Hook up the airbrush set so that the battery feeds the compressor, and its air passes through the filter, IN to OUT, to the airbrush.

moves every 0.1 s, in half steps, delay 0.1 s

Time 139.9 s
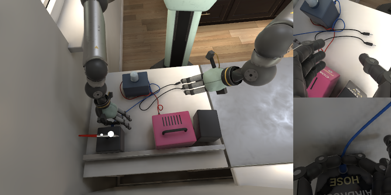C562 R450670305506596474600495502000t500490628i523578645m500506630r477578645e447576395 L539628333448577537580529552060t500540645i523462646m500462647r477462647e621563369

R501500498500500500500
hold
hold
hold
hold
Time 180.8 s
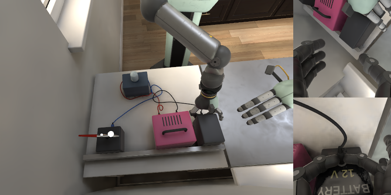C562 R556669312507596473599495510006t500486629i523578645m500510632r477577645e501578383 L578618296439577480567563539060t500540645i523462646m500462647r477462647e653563381

Rt500499500m500501500
Rt500497500i500503499m500503500r500503499
Rt500493500i500509495m500508499r500510496
Rt500491500i500514492m500511499r500516491
Rt500494500i500514492m500507499r500516490
Rt500498500i500513492m500503500r500513491
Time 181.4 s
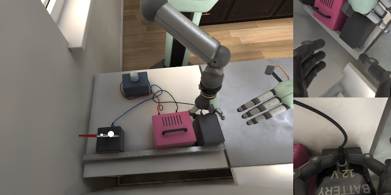C562 R555669312507596473599495510023t500479629i523588640m500519631r477589639e501578383 L578618296439577480567563539060t500540645i523462646m500462647r477462647e653563381

Ri500511492r500509493
R498496503i500507494r500506495
R496484509r500504497
R493468517i500503497m500499500r500503498
R491452528
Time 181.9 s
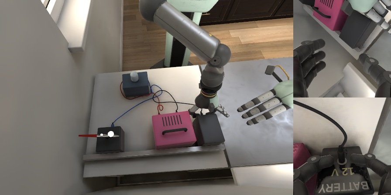C562 R555667313508596473599495510025t500478629i523600632m500521631r477602630e500577383 L578618296439577480567563539060t500540645i523462646m500462647r477462647e653563381

R493438536i500504497
R495426547
R495420554i500502498
R495424554e477438513
R495432550500502500500e483434518
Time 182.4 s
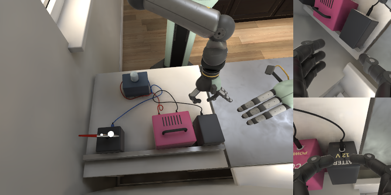C562 R554649324508596472599495510024t500478629i523603629m500520631r477603629e490566384 L578618296439577480567563539060t500540645i523462646m500462647r477462647e653563381

R497446541e492446516
R496460531e497456515
R496478517e503474509
hold
hold
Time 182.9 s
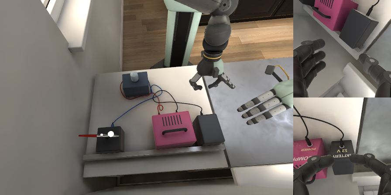C562 R554638332508596472599495510024t500478629i523603629m500520631r477603629e487552389 L578618296439577480567563539060t500540645i523462646m500462647r477462647e653564381

hold
hold
hold
hold
hold
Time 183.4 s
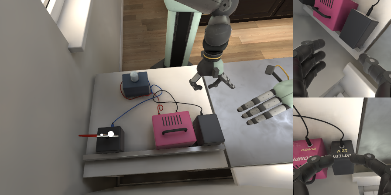C562 R554638332508596473599495510024t500478629i523603629m500520631r477603629e487551389 L578618296439577480567563539060t500540645i523462646m500462647r477462647e653564381

hold
hold
hold
hold
hold
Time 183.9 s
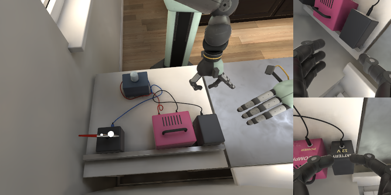C562 R554638332508596473599495510024t500478629i523603629m500520631r477603629e487551389 L578618296439577480567563539060t500540645i523462646m500462647r477462647e653564381

done
